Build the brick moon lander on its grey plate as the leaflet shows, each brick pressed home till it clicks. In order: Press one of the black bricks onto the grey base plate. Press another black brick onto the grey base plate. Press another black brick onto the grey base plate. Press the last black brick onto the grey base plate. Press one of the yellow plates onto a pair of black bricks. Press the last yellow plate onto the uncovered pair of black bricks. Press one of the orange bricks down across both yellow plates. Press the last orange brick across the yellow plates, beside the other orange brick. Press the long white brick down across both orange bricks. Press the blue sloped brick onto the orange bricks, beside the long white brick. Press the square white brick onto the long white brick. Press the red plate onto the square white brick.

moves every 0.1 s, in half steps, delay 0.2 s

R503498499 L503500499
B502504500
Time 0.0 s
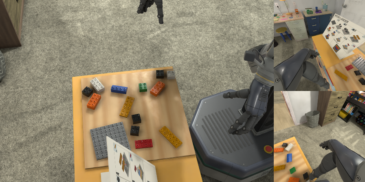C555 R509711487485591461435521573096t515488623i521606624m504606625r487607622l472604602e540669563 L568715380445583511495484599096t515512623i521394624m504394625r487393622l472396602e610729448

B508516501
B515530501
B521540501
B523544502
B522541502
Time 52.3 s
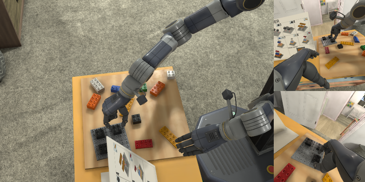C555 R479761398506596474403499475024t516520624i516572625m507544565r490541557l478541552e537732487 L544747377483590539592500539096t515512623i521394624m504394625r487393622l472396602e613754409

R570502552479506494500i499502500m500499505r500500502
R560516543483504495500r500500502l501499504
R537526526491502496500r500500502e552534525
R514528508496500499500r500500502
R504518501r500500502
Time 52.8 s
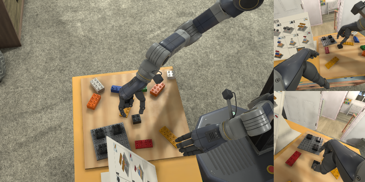C555 R495760410509590458402500478030t515516624i515578625m507544573r490540564l479539559e555747499 L544747377483590539592500539096t515512623i521394624m504394625r487393622l472396602e613754409

hold
R503500499m500500501
hold
hold
hold
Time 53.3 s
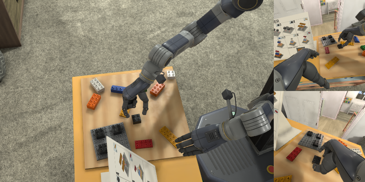C555 R495763410509590457402500478030t516515624i515578625m507543574r490540566l479539559e556748499 L544747377483590539592500539096t515512623i521394624m504394625r487393622l472396602e613754409

R502508501
R502518501500498500500
R500524500
R500522500t499504500i500496500
R502516501t500504500i501497500m500500499
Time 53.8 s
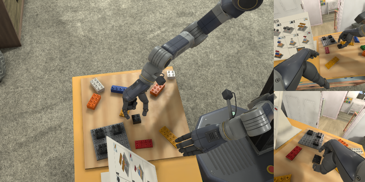C555 R495767410510590457403500477030t516515624i515578625m507543574r490540566l479539559e558748499 L544747377483590539592500539096t515512623i521394624m504394625r487393622l472396602e613754409

R502510501t500509499i501492499m500500498r500501498l500500499
Rt500501500i500499500m499500500r500501500l500500501
Rt500505499i500494499m500500499r500500499l500500499
Rt500502501i500498501m500500501r500500501l500500501
Ri500497501
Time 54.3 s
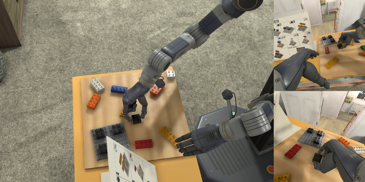C555 R495769410510590457403500477021t515522624i515572625m506543573r490541565l478539559e559749499 L544747377483590539592500539096t515512623i521394624m504394625r487393622l472396602e613754409

Rt500503501i500497501
Rt500505500i500494500
Rt500503500i500496500
Rt500506498i500493498l501500499
Rt500512497i501488497m500500497r500500497l501500497
Rt501517495i502484495
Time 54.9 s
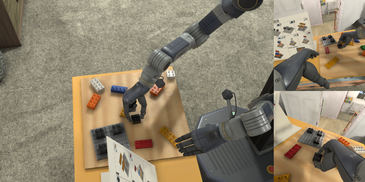C555 R495769410510590457403500477016t515525625i515568626m506543574r490540566l478539560e559749499 L544747377483590539592500539096t515512623i521394624m504394625r487393622l472396602e613754409

Rt501516496m500500497r500500497l501500497
R503486499t501517496i502484495m500500497r500500497l501500497
R500472496m500500497
R492460482m500500497r500500497l500500498
R484456464500498500500m500500497r500501497l500500498
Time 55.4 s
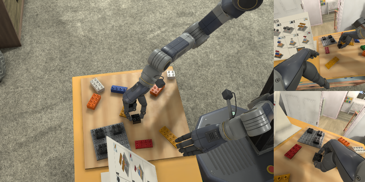C555 R495767410510590457403500478015t515526624i515567625m507544569r490540561l479539555e558748499 L544747377483590539592500539096t515512623i521394624m504394625r487393622l472396602e613754409

R474462442500496500500
R463472425500496500500m500500497r500501498l500501498e432448454
R460482417500496500500e438446445
R461492420499496502500
R468512434499496502500m500501498r500501498l500501499
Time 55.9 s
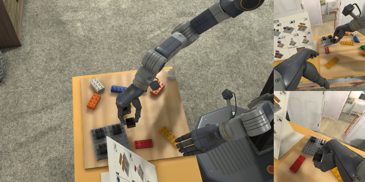C555 R488758395511590458403500475015t515526625i515567625m507544565r490541558l479540552e541737488 L544747377483590539592500539096t515512623i521394624m504394625r487393622l472396602e613753409

R476528452
R488534476
R498530495
R501518503
hold
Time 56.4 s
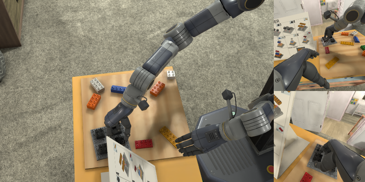C555 R481764381512590458404500472015t515526625i515567625m507545563r490542556l478541551e538733479 L544747377483590539592500539096t515512623i521394624m504394625r487393622l472396602e613753409

hold
hold
R504500501
R504502501
R504504501498500499500
R504506501
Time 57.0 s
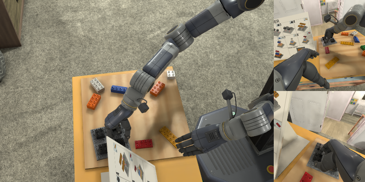C555 R481766382512590458404500473015t515526625i515567625m507545563r490542556l478541551e539733479 L544747377483590539592500539096t515512623i521394624m504394625r487393622l472396602e613753409

R502506501
R502508501
R502512501
R502518501
R502526501
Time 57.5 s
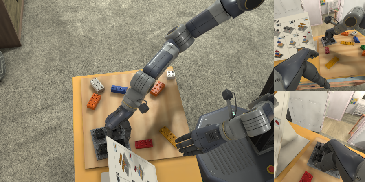C555 R481767382512589457404500473015t515526625i515567625m507545563r490542556l478541551e539734479 L544747377483590539592500539096t515512623i521394624m504394625r487393622l472396602e613753409

R504534501503500499500
R504528501
R504528501
hold
hold
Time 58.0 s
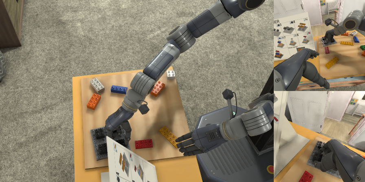C555 R481769382512589456404499472015t516526625i515566625m507545563r490542556l478541551e540735479 L545747377483590539592500539096t515512623i521394624m504394625r487393622l472396602e613753409

R504514501t500508498i501492498
R504504501t499500500i500499500
R504496501t500498500i500501500
R504488501t500497500i500502500e492492503
R504476501t500497500i500503500
R503462499t500495500i500506500m500499503r500499502l500499502
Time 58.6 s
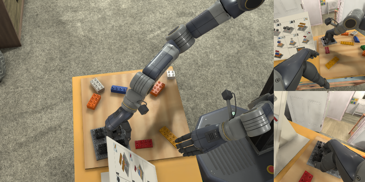C555 R481769382513590457404500472018t516523625i515568625m507545563r490542556l478541551e539734479 L544747377484590539592500539096t515512623i521394624m504394625r487393622l472396602e613754409

R503452499t499496500m500499506r500498506l501498503
R503448499m500500506r500499505l501499505
R502466501m500500506
Rm500500505r500500502l500500502
Rm500500504r500500502l500500502
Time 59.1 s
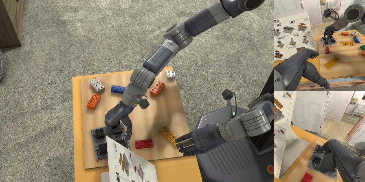C555 R481758382512590457404500473026t516518625i515574625m507544570r490541561l479540556e537731479 L544747377483590539592500539096t515512623i521394624m504394625r487393622l472396602e613753409

Rr500500502
Rr500500502l500500502
Rr500500502l500500502
Rr500500502
R502500501
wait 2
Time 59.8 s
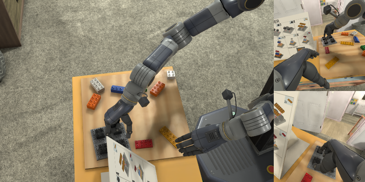C555 R481758382512590457404500473026t516518625i515575625m507544574r490540566l478539559e537731479 L544747377483590539592500539096t515512623i521394624m504394625r487393622l472396602e613753409

hold
Ri500502501
Rt499493501i500510502
Rt499482501i500520501
Rt500475499i501525498
Rt501478497i501520496
Rt500487497
Ri500504499
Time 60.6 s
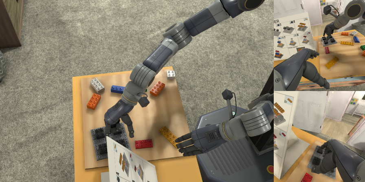C555 R481758382512590457404500473064t515494624i515602625m507544574r490540566l478539559e537731479 L544747377483590539592500539096t515512623i521394624m504394625r487393622l472396602e613753409

hold
Rt500499500
hold
hold
R518500503502496501500
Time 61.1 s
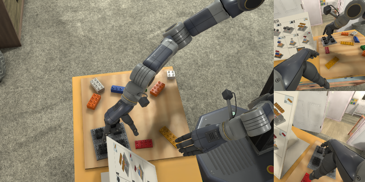C555 R481758382512590457404500473072t515488623i515606624m507544574r490540566l478539559e537731479 L544747377483590539592500539096t515512623i521394624m504394625r487393622l472396602e613753409

R536502506502490501500t500509501i500496501
R560504511503484503500t500516501i499488502
R580506515505480504500t500515498i500488502e518524531
R595508514507476503500t500512492i500487495e522524532
R603510517507472503500t501513484i500489491e528526528
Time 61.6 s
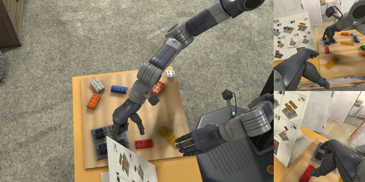C555 R496759384515591462408499460049t515504623i515593626m507544574r490540566l478539559e540736484 L544747377483590539592500539096t515512623i521394624m504394625r487393622l472396602e613754409

R607510517507472503500t501510486i501488483e530526527
R605512516509472504500t500504492i501491487e528524522
R593520516507474503500t500503496i500497492e529524518
R577530513506480502500t499500500i500501500e530524516
R546534508504488501500t500504499i500497499m500500499r500500499l500500499
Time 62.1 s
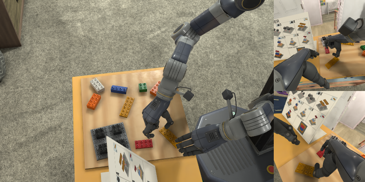C555 R522763389520594472420499440030t516516607i516577608m507544574r490540566l478539559e549743491 L544747377483590539592500539096t515512623i521394624m504394625r487393622l472396602e613753409

R516532502t500502499i500497499m500500501r499500500l501500500
R504520500t501504499i501495498m500500499r500500499l501500499
Rt500499500i500501500m499500501r500500501l500500501
hold
Rt500498500m500500501
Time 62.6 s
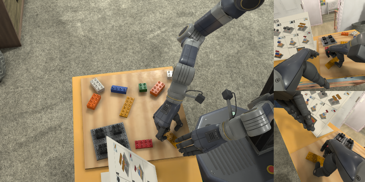C555 R528769390521595475423500436026t516519607i516575607m506544574r490540566l479539559e553746493 L544747377483590539592500539096t515512623i521394624m504394625r487393622l472396602e613754409

hold
hold
R500512500
R500522500
R502526501
R502526501
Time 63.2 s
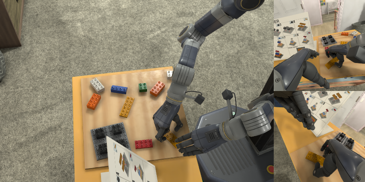C555 R528772390521595475423500436028t516518606i516577607m506544574r490540566l478539560e554747493 L544747377483590539592500539096t515512623i521394624m504394625r487393622l472396602e613754409

R502520501500498500500
R502512501
R502506501
hold
Rt500504500i500496500
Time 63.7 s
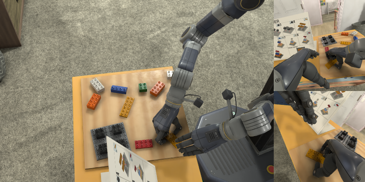C555 R528776390521595475424500435028t517518606i516577607m506544574r490540566l478539560e556748494 L544747377483590539592500539096t515512623i521394624m504394625r487393622l472396602e613753409

Ri500495500
Rt500505500
Ri501495500
Ri501495500
R501504498
Rt499497501i500496501
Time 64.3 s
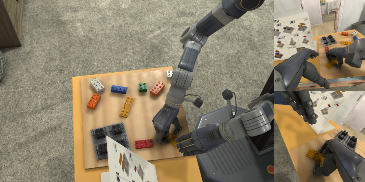C555 R528776390521595475424500435021t517521606i517570607m506544574r490540566l478539560e556748494 L544747377483590539592500539096t515512623i521394624m504394625r487393622l472396602e613754409

Ri500496501
Ri500495500
Ri501495500
Rt499500500i500499500
Rt499503500i500498499m500500499r500500499l501500499
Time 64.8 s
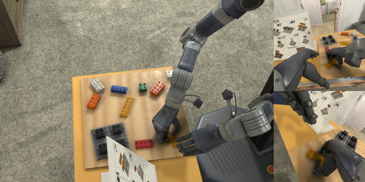C555 R527776390521595475424500435019t517520606i518564608m506544574r490540566l478539560e556748493 L544747377483590539592500539096t515512623i521394624m504394625r487393622l472396602e613754409

Rt499506499i500495497m500500497r500500497l501500497
Rt499508499i501493497
Rm500500497r500500497l500500497
Ri502491496m500500497r500500497
Rm500500497r500500497l501500498
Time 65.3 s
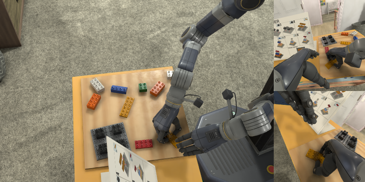C555 R528776390521595475424500435017t517523607i517565608m506544571r490540563l479540557e556748494 L544747377483590539592500539096t515512623i521394624m504394625r487393622l472396602e613754409

Rm500500497r500500497l501501498
hold
R501504498m500500497r500501497l500500498
R501490498
R496472499500502500500t499504497m500500497l500500498
R473456498500506500500t499503497i501492496r499501498
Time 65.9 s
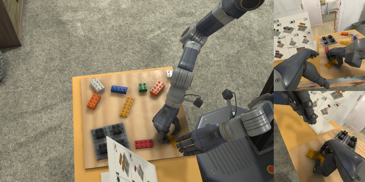C555 R527775390521595475424500435016t518523608i518565608m506544565r491541558l479540553e556748493 L544747377483590539592500539096t515512623i521394624m504394625r487393622l472396602e613754409

R446452496498510499500t499500498i500495498m500501498l500501499e454468486
R421464494499516497500t499499498r499502499e449462482
R402476491500520496500m500501500r500501500e453460477
R396482491500520496500m500500501e455460471
R396482491499520497500t500502499r500500501e458460470
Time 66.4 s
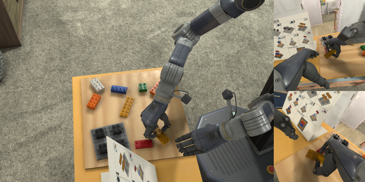C555 R510766388520594473417502445018t517521606i518564608m506545563r490543556l478541552e544740489 L544747377483590539592500539096t515512623i521394624m504394625r487393622l472396602e613753409

R396482491499520497500t500503499i501495498e461456467
R395482493499520497500t500504499r500501500
R395482493499520497500t500505498i501494497m500500499r500501499l500501500
R398484492499520497500i501492496
R409496492501518498500t500505497
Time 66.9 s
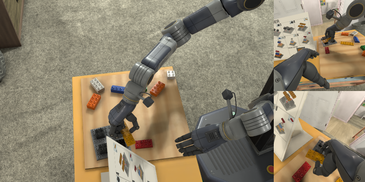C555 R480761385519593469408506461017t518523607i518565608m506545564r490543557l478541552e534727479 L544747377483590539592500539096t515512623i521394624m504394625r487393622l472396602e613753409

R425512494501516498500t499505497l500500499
R456526497500510500500
R485532500
R499522502t498503497i501492496
Rt498500498i501494498
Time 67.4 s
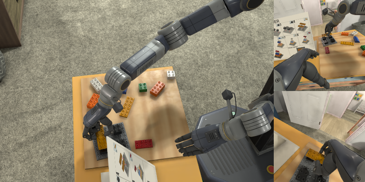C555 R463766384517593467404508471017t518524608i517565608m507545563r490543556l478542551e531719469 L544747377483590539592500539096t515512623i521394624m504394625r487393622l472396602e613753409

Rt498499498i501495498l501500501
Rm500500501r500499501
hold
R504500501501502503500
R503502503501504503500
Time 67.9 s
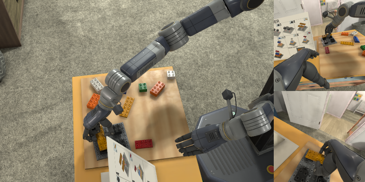C555 R463766384517593467404507472018t516521606i518564608m506545564r490543557l478542551e531720469 L544747377483590539592500539096t515512623i521394624m504394625r487393622l472396602e613753409

R503506503
R504510501
R504510501
R502508501
R502508501
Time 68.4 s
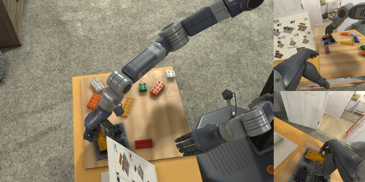C555 R464768384515593467404506473018t517521606i518564608m506545564r490542557l478542551e532721469 L544747377483590539592500539096t515512623i521394624m504394625r487393622l472396602e613753409

R502510501t501502499m500500501l500499501
Rt501503499i501496498
Rt500504499i501495498m500500499r500501499l500500499
Rt499504499i501494497
Rt499505499i501492497
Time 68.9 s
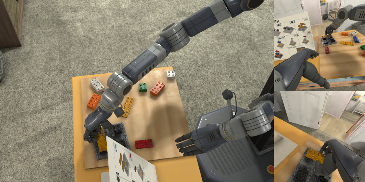C555 R464769384515593467404506473017t518523606i518564607m506545564r490543557l478541551e532721469 L544747377483590539592500539096t515512623i521394624m504394625r487393622l472396602e613753409

Rt499503499i501494498
R502502501t500501500i500498500
R502498501t500498499i500501500m500500501l500500501
R502496501t500497499i500502500
R504490501t499496500i500503500
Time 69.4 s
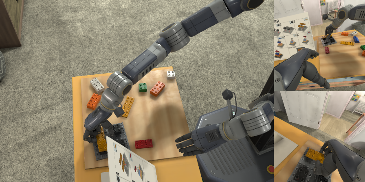C555 R463769384515593467404506473017t518523606i518565608m506545563r490543556l478541551e532721469 L544747377483590539592500539096t515512623i521394624m504394625r487393622l472396602e613753409

R504480501t499496500i499504500
R504476501t500504500i500498500m500499510r500497510l501498508e491488505
R502484501504500501500t500509500i499499500
R501496503506500500500t500504499i501495498m500500506r500498506l501499505
R502500501504500500500t500502500i500498500m500500502r500500502l500500502
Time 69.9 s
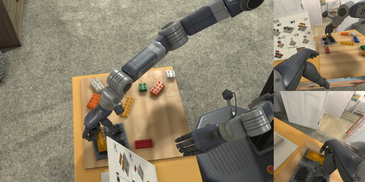C555 R464765384515594468404506474017t517523606i517566608m507543572r490540564l478539558e531720470 L544747377483590539592500539096t515512623i521394624m504394625r487393622l472396602e613753409

Rt500502501
Rt500503501
Rt500504500i500496500
Rt501505499
Ri501495500
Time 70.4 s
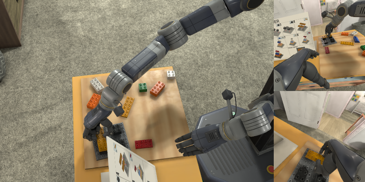C555 R464765384515594470404507474009t517529607i518562608m507543574r490540566l478539560e531719469 L544747377483590539592500539096t515512623i521394624m504394625r487393622l472396602e613753409

Rt500503500i500495500
Rt500502500i501495500
Rt500503500i501495500
Rt500503500i501495500
Rt500503500i500495500
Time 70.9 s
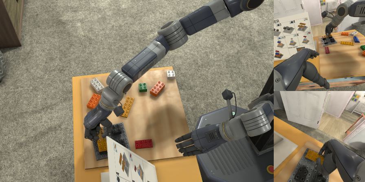C555 R464765384515594470404507474001t518533606i519556608m507543574r490540566l478539560e531719469 L544747377483590539592500539096t515512623i521394624m504394625r487393622l472396602e613753409

Rt500503500
Rt500504500
hold
R504504501t500504500
R504512501t500504500
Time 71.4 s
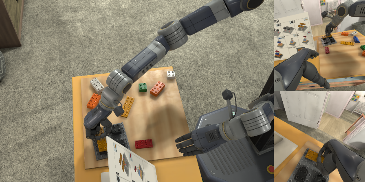C555 R464765384515594470404507474000t518538606i519551608m507543574r490540566l478539560e531719469 L544747377483590539592500539096t515512623i521394624m504394625r487393622l472396602e613753409

R502520501t500501499i500498499
R502528501t500502499i500497499m500500498r500500498l501500498
R504538501t501509495i502492496m500500497r500500497
R506546502503500499500t502516491i503486492m500500497r500500497l501500497
R507544503503500503500t502519488i504484489m500500497r500500497
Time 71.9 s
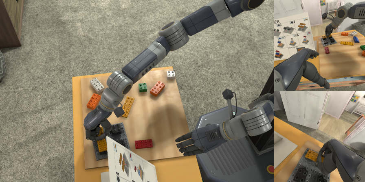C555 R463768384514594468404505474000t519540605i520550606m507543572r490540564l479539558e531720468 L545747377483590539592500539096t515512623i521394624m504394625r487393622l472396602e613753409

R507542503501500507500m500500497r500500497l500500498
R507542505500500511500m500500497r500500497l500500498
R507542505500500515500m500500497r500500497l500501498
R507540503501500509500m500500497r500500497l501501498
Rm500500497l500501498
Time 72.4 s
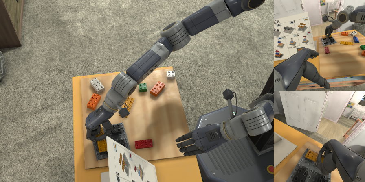C555 R463768384503594466404493474000t519540604i520550605m507544567r490540560l479540555e533724472 L545747377483590539592500539096t515512623i521394624m504394625r487393622l472396602e613753409

Rm500500497r500501498l500501498
Rm500501498l500501498
R506536502t501518490
R506518502t500512493i502490494m500500502r500500501l500499501
R506496502t499501500i500502500m499499507r499501504l501499504
R506478502t498492502i498511502m499499506r500499505l501498507
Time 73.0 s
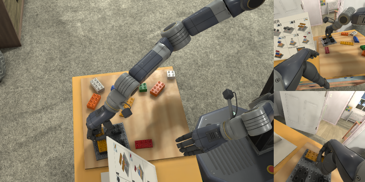C555 R463768384502594465404492473000t519540605i520550606m507544563r491541557l479541552e533725472 L545747377483590539592500539096t515512623i521394624m504394625r487393622l472396602e613753409

R507464505501502503500t499495501i499508502m500498505l500499505
R516466524502510501500t499489502i498513502m500499504r500498503l500499504e496500522
R527482545505518498500t499484500i498517500m500500502r500500502e501512535
R538494562510526497500t498484501i498515500m500501502r500500502e512524541
R546500574510530496500t499490500m500501502r500500502
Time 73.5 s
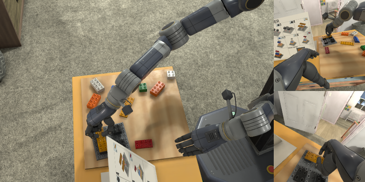C555 R466762389501595469402494481012t517528607i517567608m506542572r490539564l479539559e533726478 L544747377483590539592500539096t515512623i521394624m504394625r487393622l472396602e613754409

R550500580511534494500r500500502
R549500582513534494500
R549502582513534494500
R548504579513534494500e519520527
R542512573512532496500
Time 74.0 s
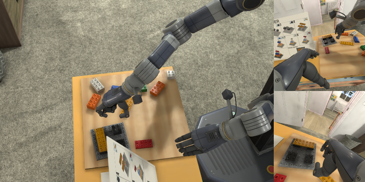C555 R479762411496598479401499512027t516518607i516576608m506543574r490540566l479539560e539735488 L544747377483590539592500539096t515512623i521394624m504394625r487393622l472396602e613753409

R536522562510526496500
R525532536508514497500
R509534514503506497500
R503522503
hold
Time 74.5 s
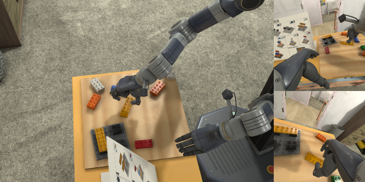C555 R486768424495599486405500530027t516518607i516576608m506543574r490540566l479539560e545740493 L544747377483590539592500539096t515512623i521394624m504394625r487393622l472396602e613753409

R503500499
hold
R502502501
R503510499
R501520498
R501524498
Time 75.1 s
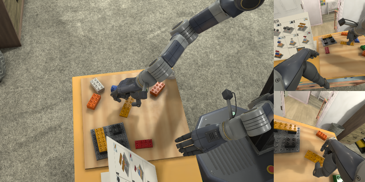C555 R486770425496599486405500531027t516518607i516576608m506543574r490540566l479539560e546741493 L544747377483590539592500539096t515512623i521394624m504394625r487393622l472396602e613753409

R502524501
R502518501
R502512501e499498504
hold
hold
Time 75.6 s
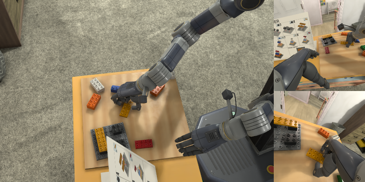C555 R486776424496599486405500531027t516518606i516576608m506543574r490540566l479539560e547742493 L544747377483590539592500539096t515512623i521394624m504394625r487393622l472396602e613753409

Ri500501500
Rt501505500i501495500
hold
Ri500495500
Ri500495500
Ri500495500
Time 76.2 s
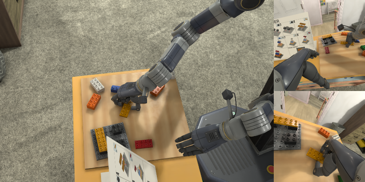C555 R486776424496599486405500530020t517522606i517571607m506543574r490540566l479539560e547741493 L544747377483590539592500539096t515512623i521394624m504394625r487393622l472396602e613753409

Rt500498500i501495500
Rt499496500i500495500
Rt500502500i500499500
Rt500507499i500498499m500500498r500501498l500501498
Rt501510498i501495497m500500497r500500497l501500497
